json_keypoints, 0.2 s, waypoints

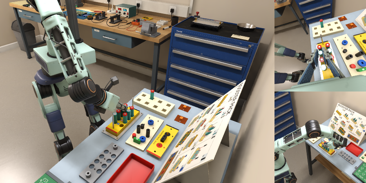R 501 52 928, -21 68 -71, 95 30 1, 17. Base. Camera 1076 -355 1488, -63 54 -56, 64 77 3
{"arm": {"points": [525.8, -28.9, 1013.1, 483.5, 46.6, 928.0, 518.4, 57.8, 928.4]}, "base": [0.0, 0.0, 0.000]}

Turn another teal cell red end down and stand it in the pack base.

{"arm": {"points": [525.7, -28.8, 1013.2, 487.2, 47.8, 928.0, 514.7, 56.5, 928.3]}}
